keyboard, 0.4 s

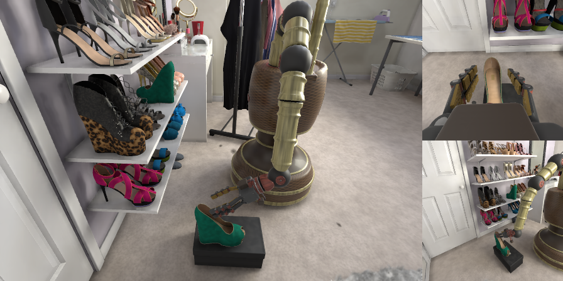R 19 688 637, -86 52 -1, 0 2 100, 77. Camera 1039, 0 52 86, 100 0 0

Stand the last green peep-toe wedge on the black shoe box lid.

> a13 r79 w48 i1 e1 l5 z2
